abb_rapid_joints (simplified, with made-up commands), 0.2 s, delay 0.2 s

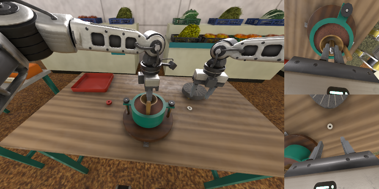R joints 116 44 -122 92 -71 77 51, 485 -251 133, 0 0 -100, -19 -98 0, 57. L joints 110 11 -104 88 -70 81 -10, 432 -6 158, 0 0 -100, -99 -12 0, 16. Torso joints 377. Base. Head 3 41. Camera 124 5 438, 75 5 -66, 6 -100 0
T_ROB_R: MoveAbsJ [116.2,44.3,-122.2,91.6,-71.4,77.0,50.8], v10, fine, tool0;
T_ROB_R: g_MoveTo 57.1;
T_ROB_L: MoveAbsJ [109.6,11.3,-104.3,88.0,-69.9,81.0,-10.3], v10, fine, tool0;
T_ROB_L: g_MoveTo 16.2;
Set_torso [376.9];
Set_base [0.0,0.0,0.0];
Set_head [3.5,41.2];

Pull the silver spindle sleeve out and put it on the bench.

T_ROB_R: MoveAbsJ [116.5,43.1,-121.6,92.4,-71.0,77.2,52.7], v40, fine, tool0;
T_ROB_R: g_MoveTo 90.1;
T_ROB_L: MoveAbsJ [113.8,11.2,-98.3,84.0,-66.2,89.3,-25.9], v300, fine, tool0;
T_ROB_L: g_MoveTo 0.0;
Set_base [-0.2,0.0,0.0];
